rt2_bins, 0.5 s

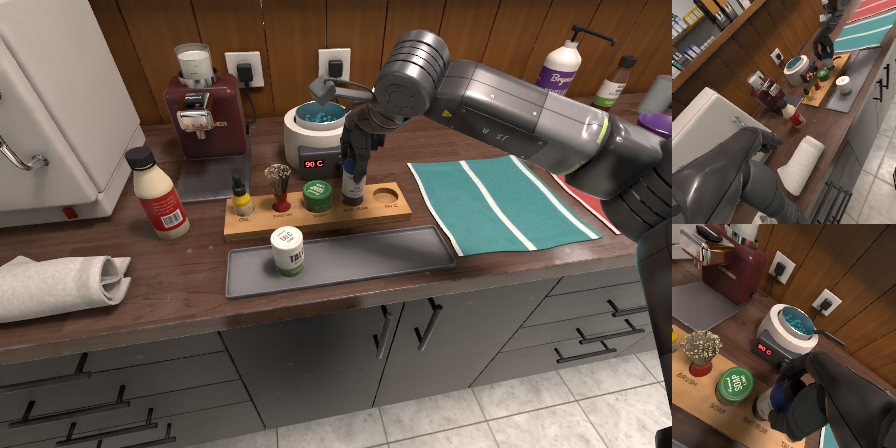R 586 -149 1004, 0 8 -100, 100 1 0, 34, tips 15 21 124, 24 69 125, 6 71 125, -10 43 56, -22 42 51. L 353 337 1153, 0 0 -100, -88 47 0, 96, tips 15 12 123, 21 -106 124, 4 -106 125, -13 -107 122, -28 -104 102. Base. Head -11 39. Camera 122 -16 1330, 70 -15 -70, -20 -98 2

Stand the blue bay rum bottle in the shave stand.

0 128 128 124 128 128 128 204 127 128 129 128 128 128 128 127 127 128 128 128 128 128 128 128 128 128 128 128 128 0 128 128 128 128 128 128 128 128 128 128 128 128 128 128 128 128 128 128 128 128
